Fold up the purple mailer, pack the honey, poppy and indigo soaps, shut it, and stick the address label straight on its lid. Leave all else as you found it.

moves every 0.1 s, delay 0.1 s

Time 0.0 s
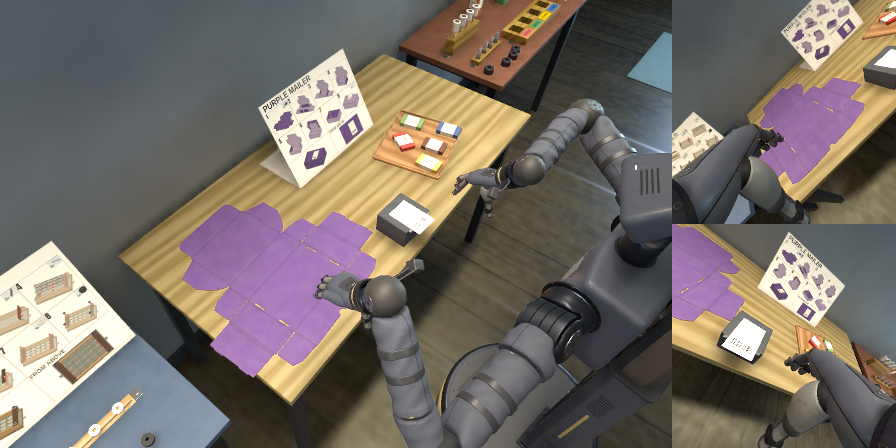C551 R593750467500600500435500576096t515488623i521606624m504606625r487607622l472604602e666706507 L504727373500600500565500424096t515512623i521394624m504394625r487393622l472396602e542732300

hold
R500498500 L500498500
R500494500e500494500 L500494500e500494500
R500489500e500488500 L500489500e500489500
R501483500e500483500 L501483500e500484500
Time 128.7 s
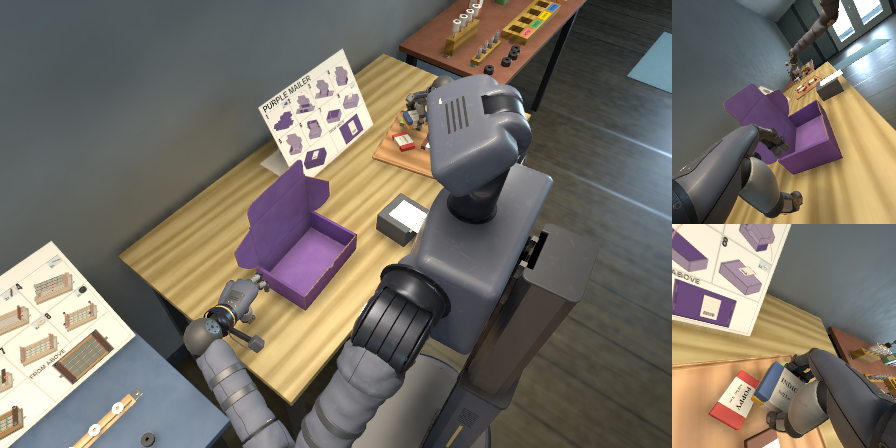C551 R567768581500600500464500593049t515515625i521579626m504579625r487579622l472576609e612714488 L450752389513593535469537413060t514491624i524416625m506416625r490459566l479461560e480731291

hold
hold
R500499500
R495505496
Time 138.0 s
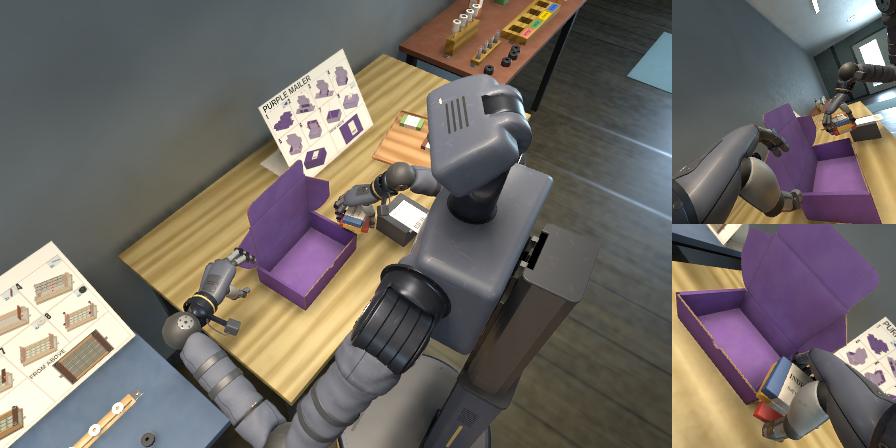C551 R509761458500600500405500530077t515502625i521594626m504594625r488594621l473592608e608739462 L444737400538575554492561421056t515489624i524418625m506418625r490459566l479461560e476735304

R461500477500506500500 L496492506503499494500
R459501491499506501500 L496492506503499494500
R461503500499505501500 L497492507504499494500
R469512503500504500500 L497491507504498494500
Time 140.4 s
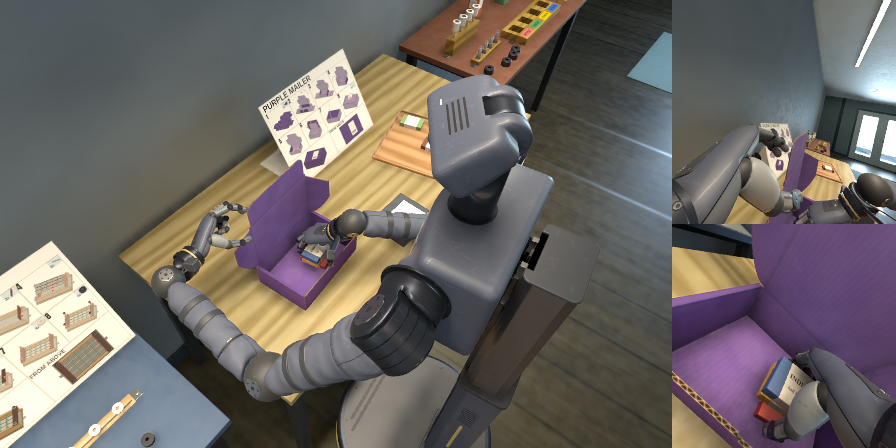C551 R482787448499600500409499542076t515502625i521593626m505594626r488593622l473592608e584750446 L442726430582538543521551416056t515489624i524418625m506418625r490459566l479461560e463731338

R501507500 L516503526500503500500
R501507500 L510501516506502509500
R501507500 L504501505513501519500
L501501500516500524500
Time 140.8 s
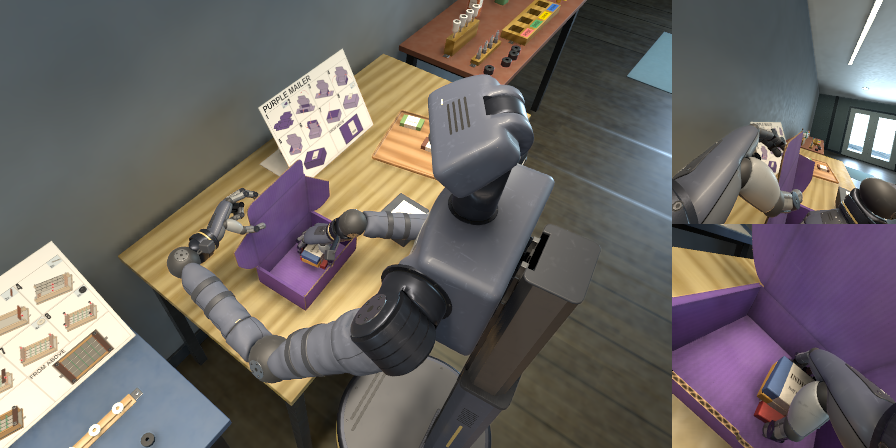C551 R482787448499600500409499542076t515502625i521593626m505594626r488593621l473592608e584750446 L448727440582540540514554417056t515489624i524418625m506418625r490459566l479461560e465730346

L501501498517500524500
L503500497517500524500
L505500496516500524500e505506490
L506501495516500524500t497500500
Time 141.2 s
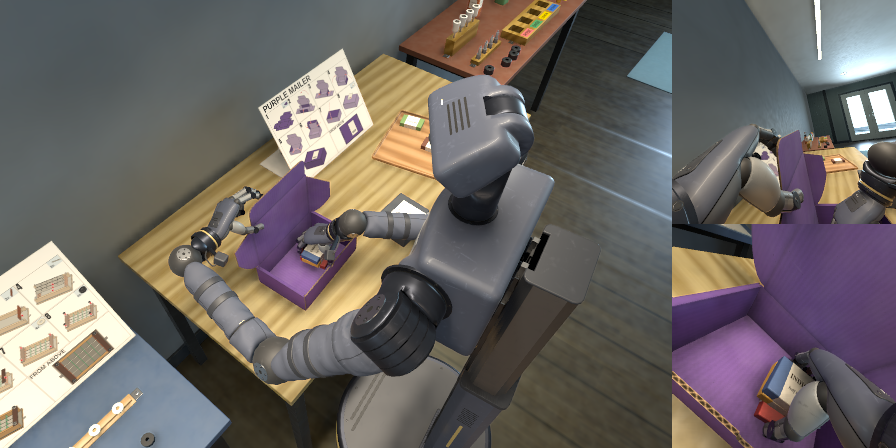C551 R482787448499600500409499542076t515502625i521593626m505593626r487593621l473592608e584750446 L449728440564555553491574433057t517489624i523417625m506418625r490459566l479461560e467732345

L507502495517500524500
L507504496517501525500t494499500
L507507496516501525500t492500500
L508510496516502525500t490500500i503503500
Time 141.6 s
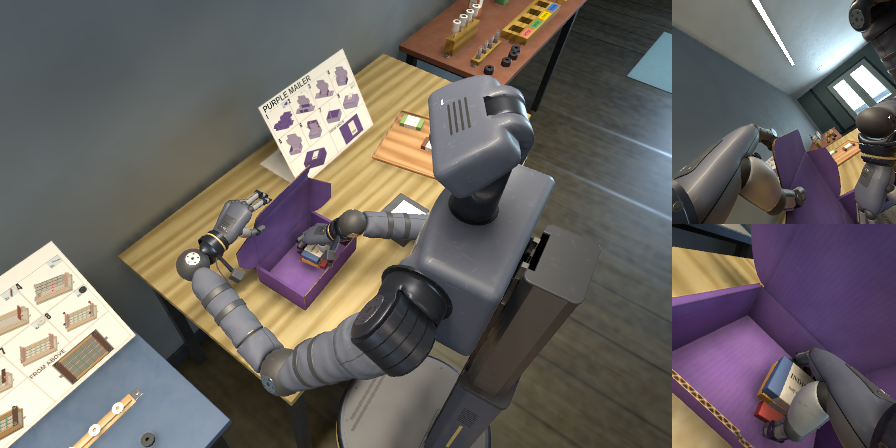C551 R482787448499600500409499542076t515502625i521593626m505594625r487594621l473592608e584750446 L451728438542560568464580452057t521488624i522416625m506418625r490459566l479461560e471736340

L508512496516502525500t489501500
L507515497515502523500t490503500i503504500
Rt502532498i499484501r500494501 L505518498513501520500t489504500i503505501
L503524499509501514500t490506499i503505500
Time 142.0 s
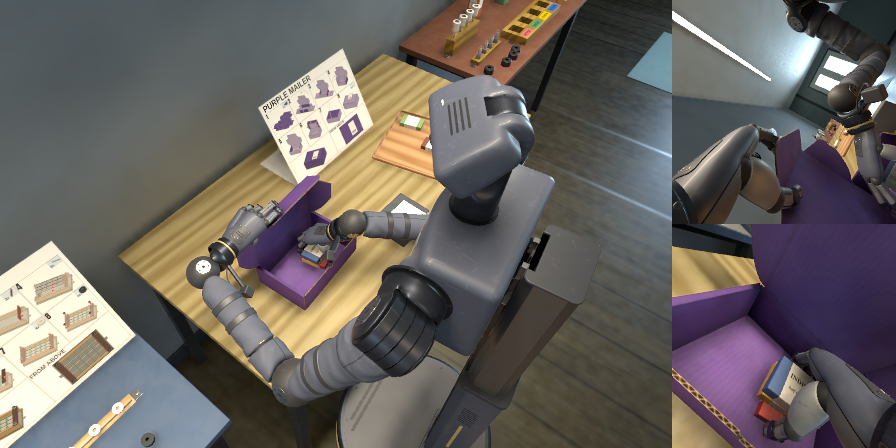C551 R482787448499600500409499542076t515502625i521593626m504594626r487594621l473592608e584750446 L454731436522554582436571470052t517484625i523416625m506418625r490459566l479461560e476740337

L502529500506501509500t491509499
L501532500504501506500t493511500
L500530500502501505500t495513500
L499521501501501503500t496513500
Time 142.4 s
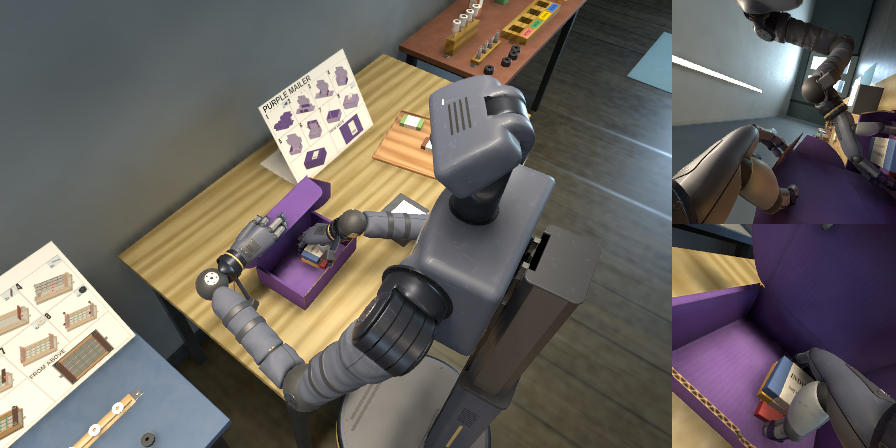C551 R482787448499600500409499542076t515502625i520594626m504594626r487594622l473592608e584750446 L456740435514547587426563478050t512483624i524418625m506418625r490459566l479461560e482743335

Rr501495500 L499512501500501502500t499510499
Lt502504500r500501501
Lt505495500i498501500m500502500r500501500
Rr500494500 L498504501t506484500i498504500m500506499r500500498l500500498
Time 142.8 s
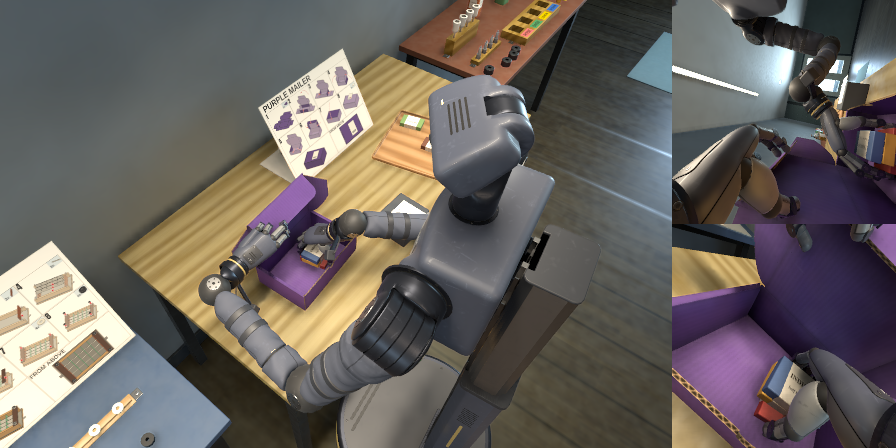C551 R482787448499600500409499542076t515502625i520593626m504594626r488594622l473592608e584750446 L456745435513546588423560480061t509495624i526421625m506418625r490459566l478461560e482744335

Lt505476498i498508499m500510498r500500497l501500497
Lt502501500i499496500m500498501r500501501l501500500
Lm500496501r500501502l500500502
Lt500511501m500495501l500500502
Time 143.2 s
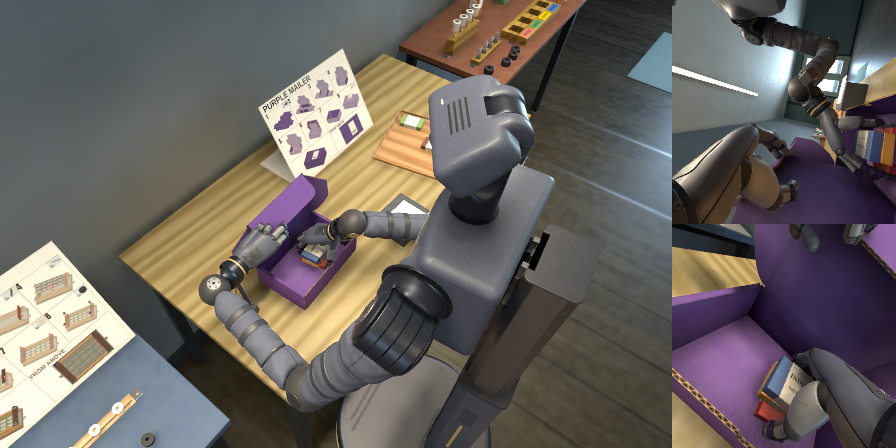C551 R482787448499600500409499542076t515502625i520593626m504594626r487593621l473592608e584750446 L456745435513546588423560480039t515477623i524425625m506422624r490459564l479461558e482744335

Lm500498500r500501502
L499501502499500498500t500502500i500498500m500499500
L498487502496500493500t500510500i500490500m500491500
L496468502492500488500t500514500i500486500m500486500
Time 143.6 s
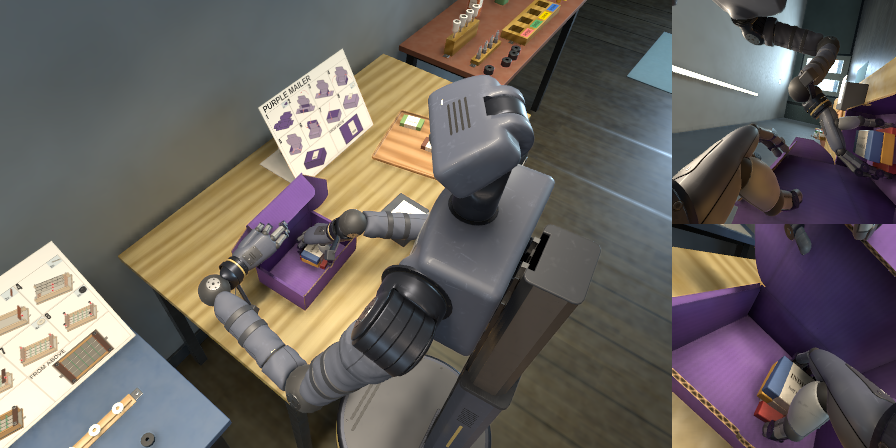C551 R482787448499600500409499542076t515502625i520593626m504594626r487593621l473592608e584750446 L456745435513546588423560480056t515489624i523418625m506417625r490460566l479461560e482744335

L489463494489500483500m500489500
L483471483487499479500e479488490
L474485469489494480500i500499500r500500499
L466497458492486484500
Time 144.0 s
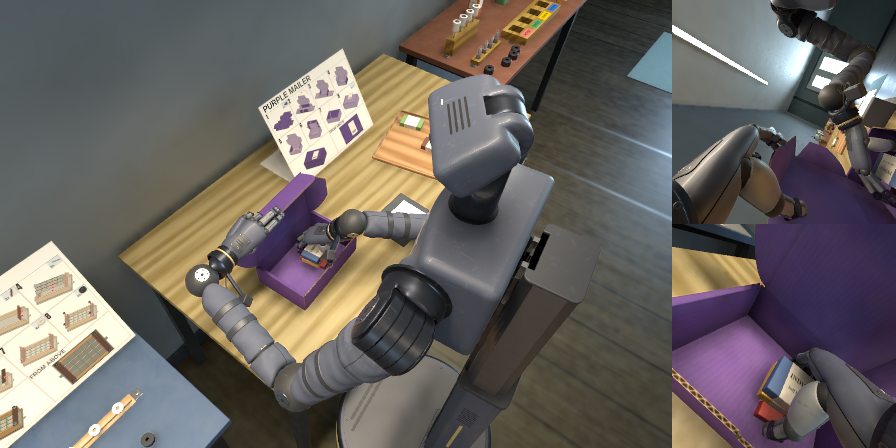C551 R482787448499600500409499542076t515502625i520593626m504594626r487593621l473592608e584750446 L452732432524555580438572469083t515502624i523403625m506404625r490460567l479461560e476740334

L462504452494482487500
L461505453495481488500
L459510469493484483500
L458518488492488477500
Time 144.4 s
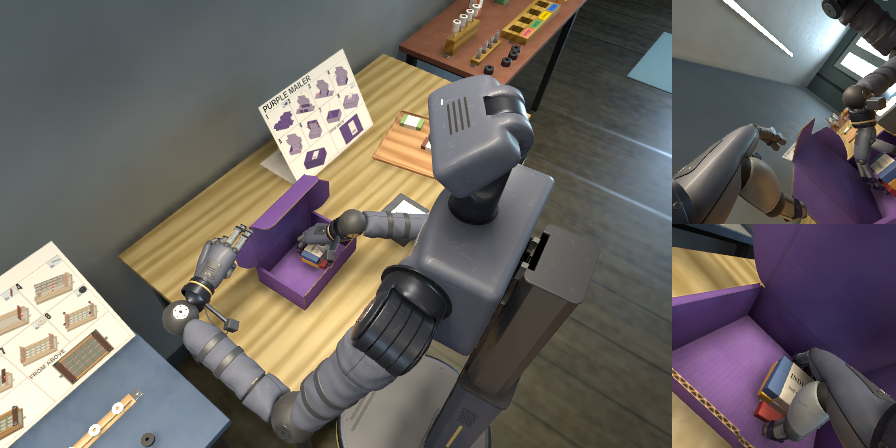C551 R482787448499600500409499542076t515502625i520593626m504594626r487593621l473592608e584750446 L436732412517558579465579450084t515503624i524403625m506404625r490460566l479461560e477740318

Rt501532498i500484501m499491500 L461524507492494473500
L468526521492500472500
L488520532493507478500
L511512537495513487500
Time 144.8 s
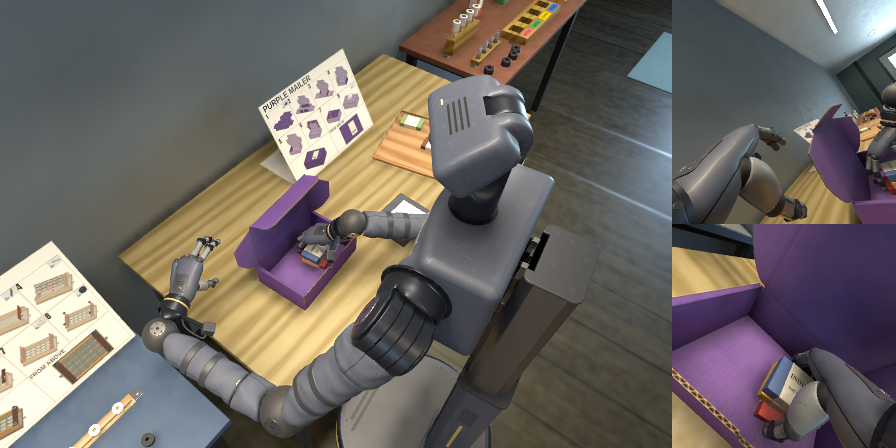C551 R482787448499600500409499542076t515502625i520593626m504594626r487593621l473592608e584750446 L421741412532558574501578438084t515503624i524403625m506404625r490460566l479461560e470736324

L523507537496516493500
L524504534497515496500
L517503524499510497500
L508502512500505499500
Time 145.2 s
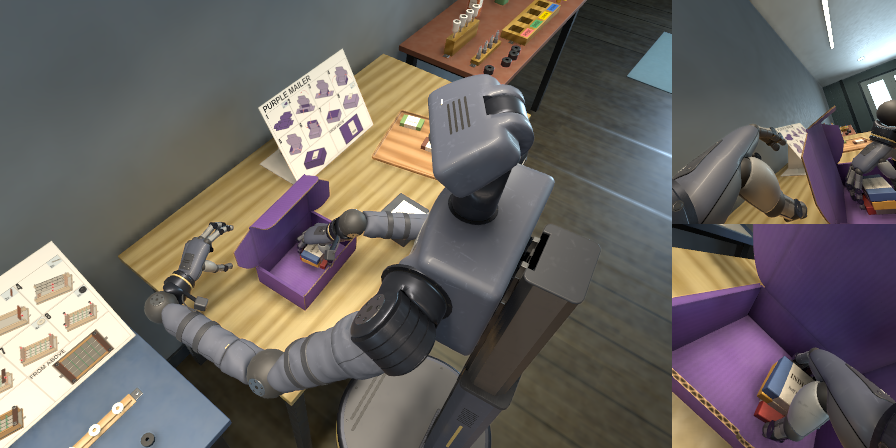C551 R482787448499600500409499542076t515502625i520593626m503593626r487593621l473592608e584750446 L429745427555556561498574433084t515503624i524403625m506404625r490460566l479461560e464731340

L502501504500502500500
hold
hold
hold
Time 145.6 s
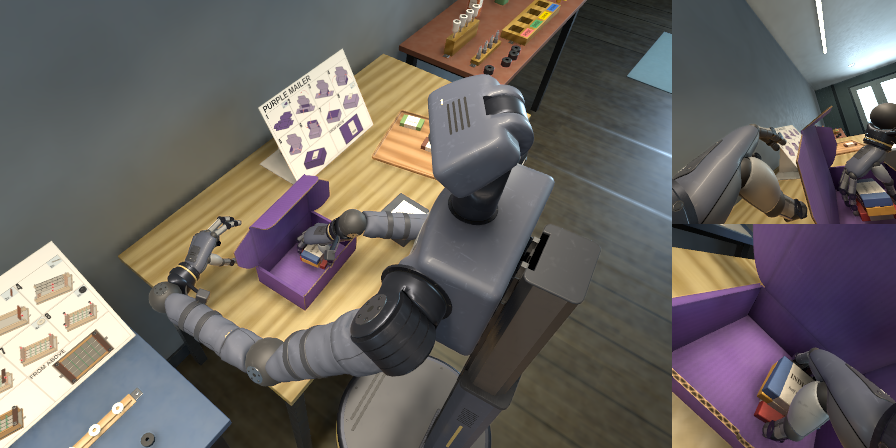C551 R482787448499600500409499542076t515502625i520593626m503593626r487593621l473592608e584750446 L432745430559556559496574433084t515503624i524403625m506404625r490460566l479461560e463729344

hold
hold
L498501501
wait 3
L510502495495505492500
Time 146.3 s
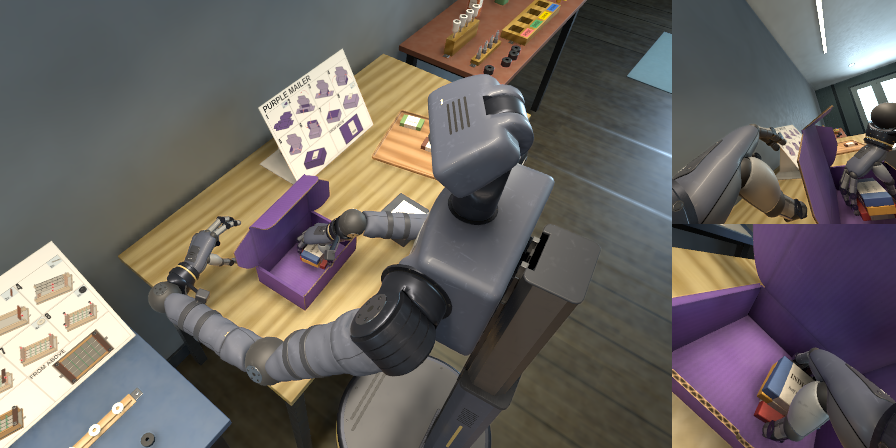C551 R482787448499600500409499542076t515502625i520593626m503593626r487593621l473592608e584750446 L431745430559556559496574433084t515503624i524403625m506404625r490460566l479461560e463729344

L519503490490509484500
L519507491486507479500
L516510495484503476500e504506493
L514512501483501475500e505505495
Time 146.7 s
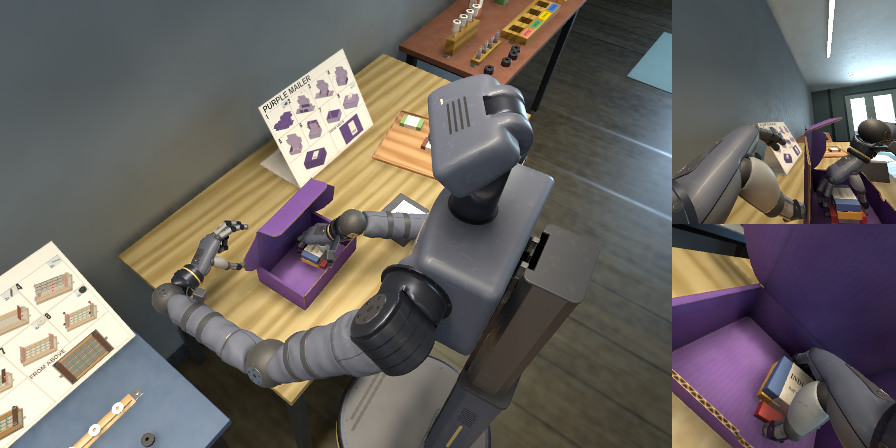C551 R482787448499600500409499542076t515502625i520593626m503593626r487593621l473592608e584750446 L438746426574550546504565424084t512502624i524403625m506404625r490460566l479461560e464730343

L514511507484500476500t505501500
L516506516489500483500t506501500
L518500524494500492500
L515497530t506499501
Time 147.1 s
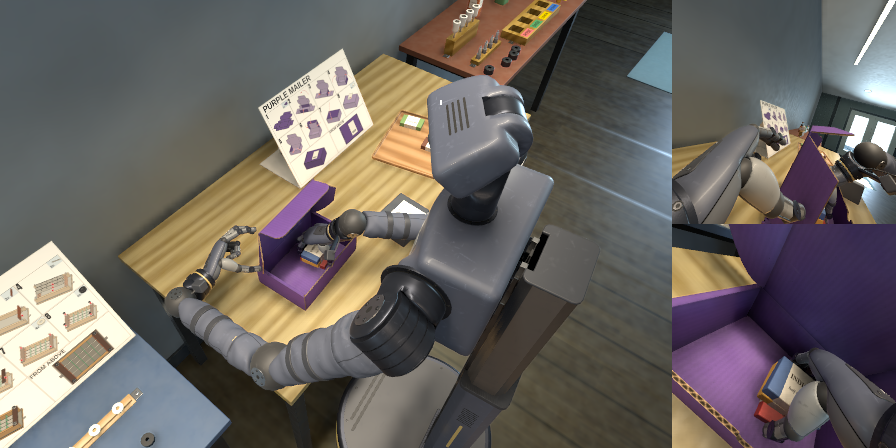C551 R482787448499600500409499542076t515502625i520593626m503593626r487593621l473592608e584750446 L444750428587532536520543412086t513504624i524403625m506404625r490460566l479461560e466732343

Rt500532497m501492499r501494501 L511497531500499499500t505497501
L506498521t504495501
Lt503493501
hold
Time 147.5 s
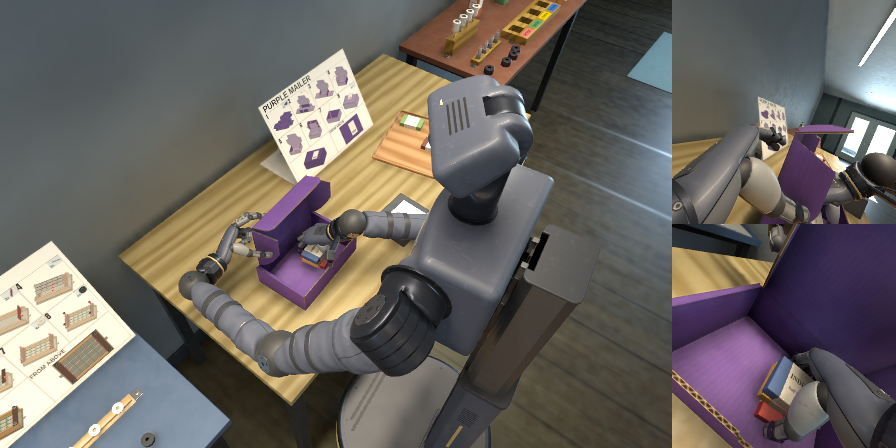C551 R482787448499600500409499542076t515502624i520593626m504593625r487593622l473592608e584750446 L450749439588531536522541411088t516507624i524403625m506404625r490460566l479461560e468732349

L499499500t502493502
L494498493501499503500
L488497484503500505500t502494501
L485496478504500505500t501494501
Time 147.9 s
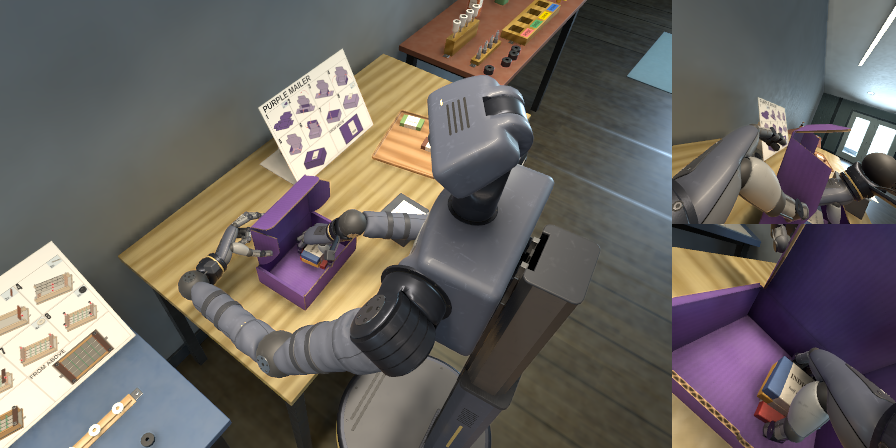C551 R482787448499600500409499542076t514502624i521593626m504593625r488593622l473592608e584750446 L449748438587532536521542412085t516504625i524403625m506404625r490460566l479461560e468732348

L485495478505499506500
R501505500 L484492480508496512500t499498500
R502503500 L484489484510494517500t498502499
L489492490508495513500t498504499
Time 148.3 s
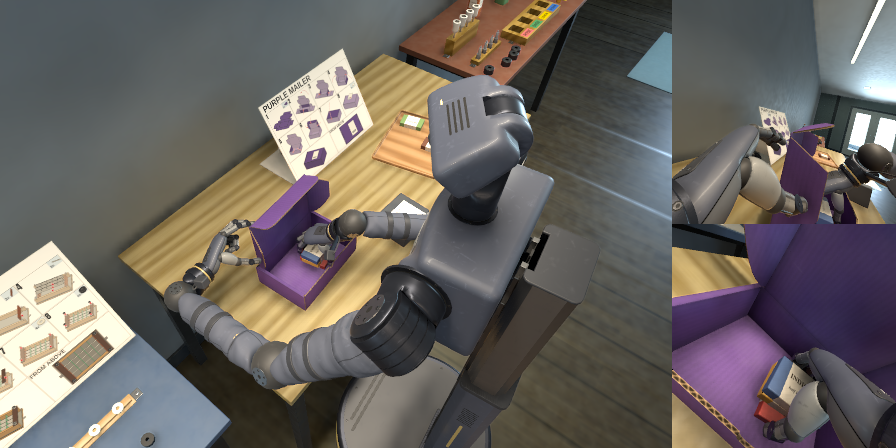C551 R482787448499600500409499542076t514502624i521593626m504594625r488593622l473592608e584750446 L442746429582539542518552417080t517498625i524403625m506404625r490460566l479461560e466733342

R501503501 L495496496504498506500
Lt499502500
hold
hold
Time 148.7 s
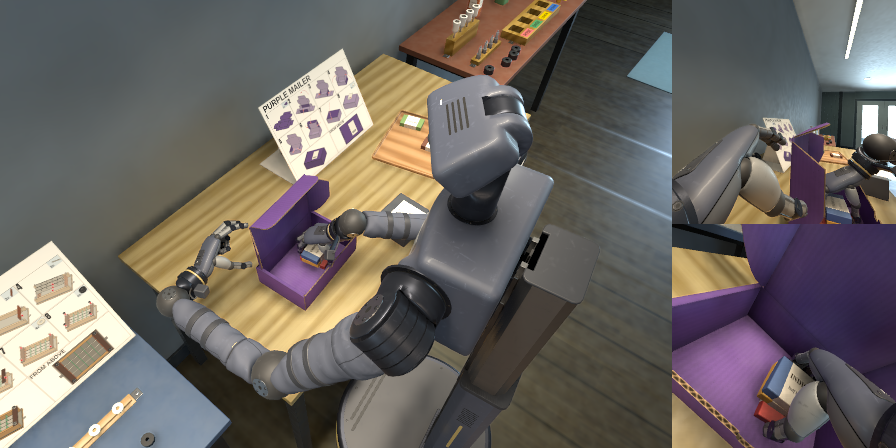C551 R482787448499600500409499542076t515502624i521593626m504594625r488594622l473592608e584750446 L439744426575546548514560422084t515502625i524403625m506404625r490460566l479461560e466733338

R501503500t501532498m500491500r500495500
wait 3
L501500500
hold
L500500500
hold
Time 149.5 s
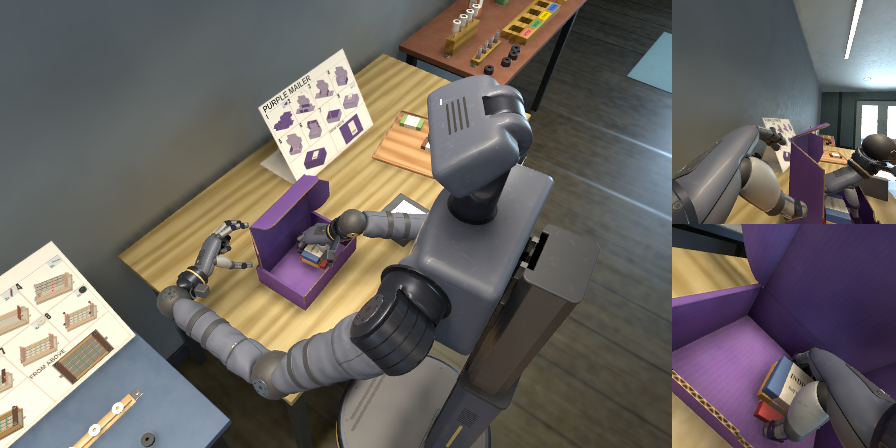C551 R482787448499600500409499542076t515502625i521593626m504594625r487594621l473592608e584750446 L439744426575545548514560421084t515502625i524403625m506404625r490460566l479461560e467733338

hold
R500499500500500500500
hold
hold
hold
R500499500
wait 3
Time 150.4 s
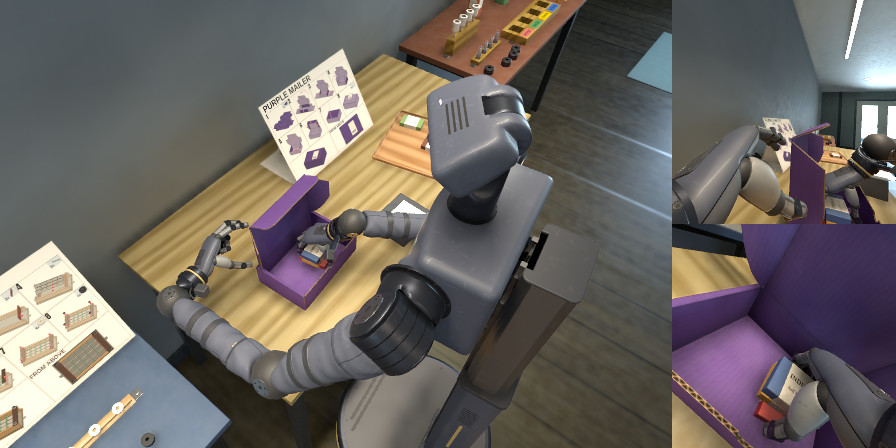C551 R482787448499600500409499542078t515501625i521594626m504594625r487594621l473592608e584750446 L439744426575545548514560421084t515502625i524403625m506404625r490460566l479461560e466733338

hold
R500500500t500516500i500492501m500495500r500497500
Rt500499500i500499500m500499500r500499500
Rt500499500i500502500m500502500r500502500l500502500
Rt500498500i500503500m500503500r500503500l500503499
Rt500498500i500504500m500504500r500504500l500504499
Rt500494500i500505500m500505500r500506500l500507497
Ri500502500l500507497
Ri500501500
Rl499502499
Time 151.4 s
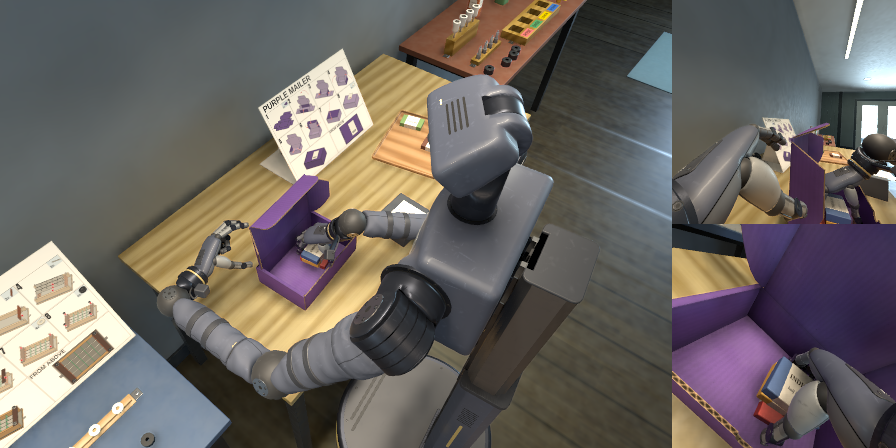C551 R482787448499600500409499542091t515494624i521600626m504600625r487601622l473599605e584750446 L439744426575545548514560421084t515502625i524403625m506404625r490460566l479461560e466733338

Rl499501500
R501493500
R501481500
R500472500
R500467499
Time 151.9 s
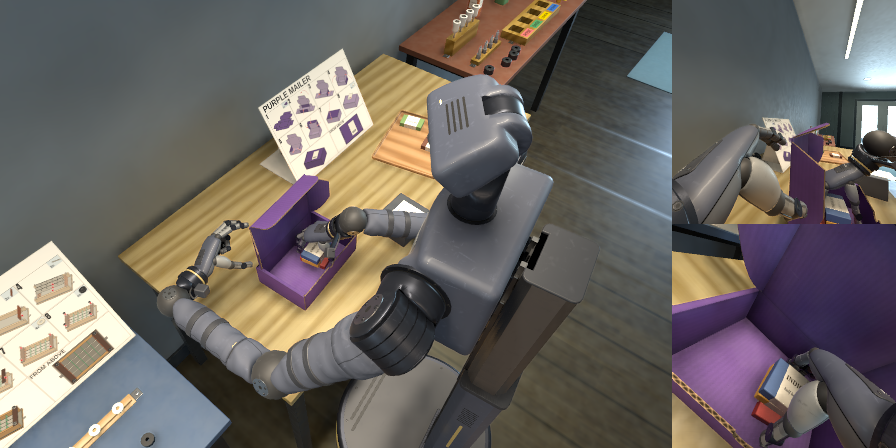C551 R482783448499600500409499542092t515493624i521601626m504601625r487601622l472601604e584750447 L439744426575545548514560421084t515502625i524403625m506404625r490460566l479461560e466733338

R500463499
R501459500500498499500
R506464499500491499500
R513477499500481500500
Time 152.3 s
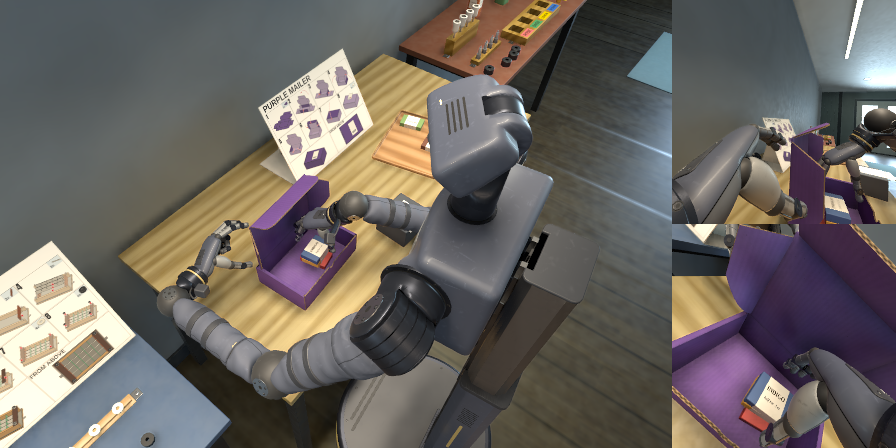C551 R482768447499600500409500541092t515493624i521601626m504601625r487601622l472601604e579749448 L439744426575545548514560421084t515502625i524403625m506404625r490460566l479461560e466733338

R519490499500473500500
R521495499500470500500
R520496499500470500500
R520497499500470500500
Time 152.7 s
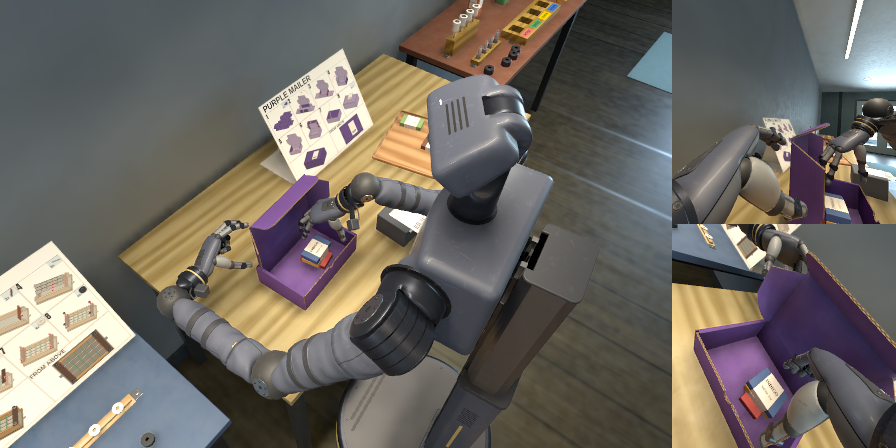C551 R489761447500600500400500506092t515493624i521601626m504601625r487601622l472601604e585745460 L439744426575545548514560421084t515502625i524403625m506404625r490460566l479461560e466733338

R522498504498471501500
R527497514495472503500
R532496527491475505500
R534495540487480507500e545459526
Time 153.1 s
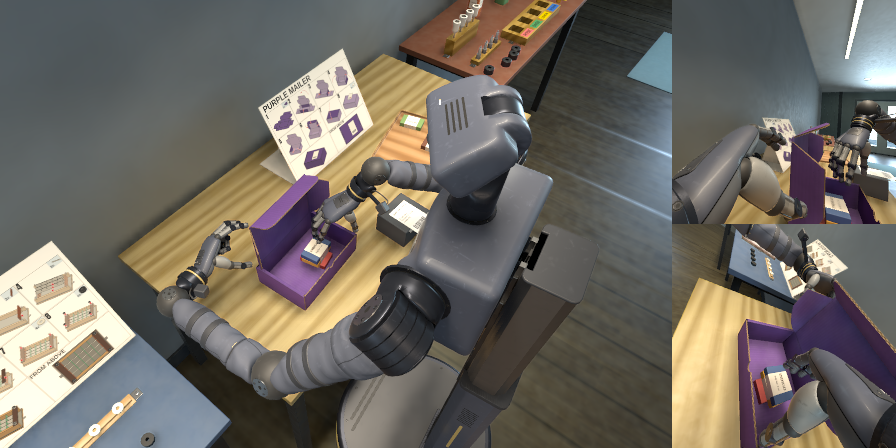C551 R499759449498600497407497463092t515493624i521601626m504601625r487601622l472601604e597734475 L439744426575545548514560421084t515502625i524403625m506404625r490460566l479461560e466733338

R535494547485483509500e540465515
R535494550484484509500e529475507
R529493551482486509500
R517490552478490509500
